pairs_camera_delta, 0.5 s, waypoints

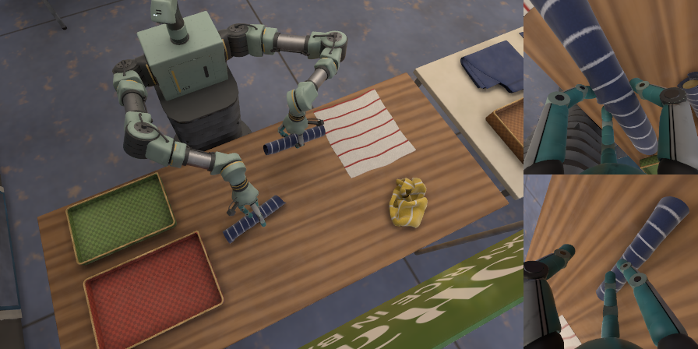R -28 143 1114, 29 70 65, -51 -46 72, 50, tips 0 -64 147, 13 12 155, -15 8 155. L 126 -149 1210, 1 40 92, 41 83 -37, 45, tips 0 39 148, 19 -18 145, -19 -18 144. Base. Camera 1203, 1 -37 -93

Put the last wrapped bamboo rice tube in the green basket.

R: position x=-13 y=-19 z=+7 rotation rx=+12.8 ry=-8.6 rz=+3.5 index index_x=-1 index_y=+0 index_z=+0 middle middle_x=+0 middle_y=+0 middle_z=+0 | L: position x=+0 y=+0 z=-1 grip=-15 thumb thumb_x=+0 thumb_y=-20 thumb_z=-6 index index_x=-8 index_y=+11 index_z=-5 middle middle_x=+8 middle_y=+12 middle_z=-5 | base forward=+0 left=+0 turn_left=+0.0
